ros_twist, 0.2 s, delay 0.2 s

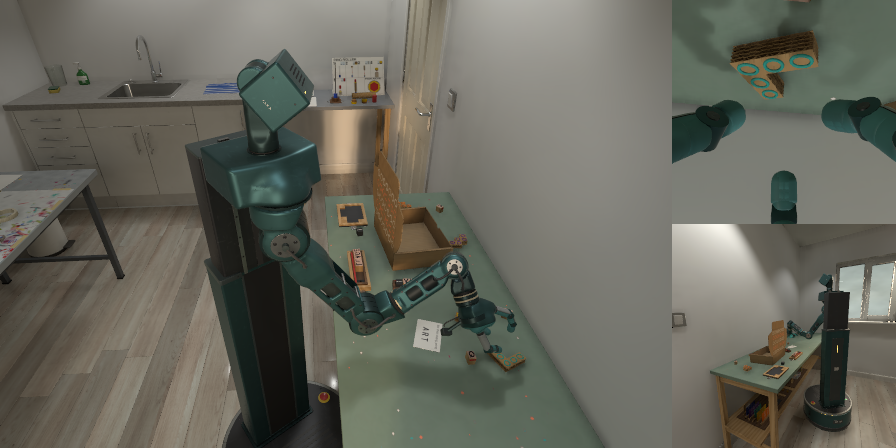R 400 436 90, 37 53 -76, -57 78 26, 56, tips 0 -36 152, 31 18 153, -31 18 153. Base. Camera 715 -335 929, -67 50 -55, 60 80 -1

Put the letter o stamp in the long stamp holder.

twist: {linear: {x: -0.008, y: 0.025, z: 0.001}, angular: {x: 0.48, y: 0.40, z: -0.40}}
gripper: {position: 0.056}
thumb: {thumb_x: 0.000, thumb_y: 0.000, thumb_z: 0.000}
index: {index_x: 0.000, index_y: 0.000, index_z: 0.000}
middle: {middle_x: 0.000, middle_y: 0.000, middle_z: 0.000}
cmd_vel: {linear: {x: 0.000, y: 0.000}, angular: {z: 0.00}}
